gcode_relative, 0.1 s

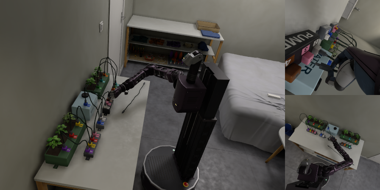R 591 -188 121, 95 -13 -30, 13 99 0, 0, tips 15 27 90, 16 40 91, 5 38 53, -8 36 47, -18 35 42. Base. Camera 642 1143 1075, -19 -80 -57, -98 15 12

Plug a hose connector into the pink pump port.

G4 P0
